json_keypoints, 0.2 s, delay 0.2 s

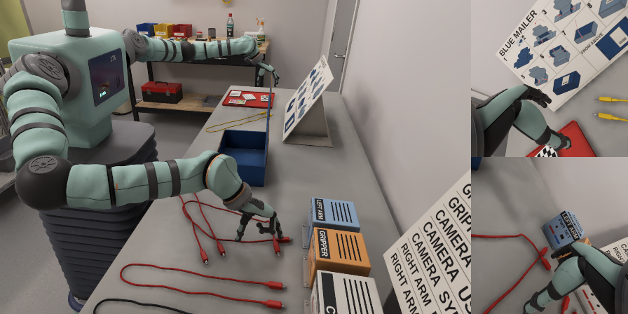R 582 -332 36, 3 -14 -99, 98 22 0, 60, tips 13 -10 103, 13 89 104, 6 36 62. L 561 578 128, 1 0 -100, -100 -6 -1, 67, tips 12 0 104, 18 -79 105, 3 -79 105. Base. Camera 584 -822 532, -11 86 -50, 99 13 1
{"right": {"points": [578.0, -315.2, 154.9, 542.6, -340.5, 36.1, 620.8, -322.9, 36.1], "thumb": [12.8, -10.3, 103.3], "index": [13.2, 88.7, 103.7], "middle": [5.6, 36.3, 62.1]}, "left": {"points": [559.7, 578.1, 248.5, 517.8, 575.2, 128.0, 604.2, 580.7, 128.9], "thumb": [12.3, 0.3, 104.4], "index": [17.6, -78.6, 105.4], "middle": [3.2, -79.2, 105.4]}, "base": [0.0, 0.0, 0.000]}

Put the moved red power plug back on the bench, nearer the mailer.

{"right": {"points": [585.2, -315.7, 153.1, 560.5, -338.1, 34.1, 618.3, -325.1, 34.4], "thumb": [12.8, 3.9, 97.6], "index": [13.2, 70.6, 92.9], "middle": [5.7, 36.2, 62.0]}, "left": {"points": [559.8, 578.1, 248.5, 517.8, 575.2, 128.0, 604.3, 580.7, 128.9], "thumb": [12.4, -0.6, 104.0], "index": [17.6, -78.8, 105.4]}}
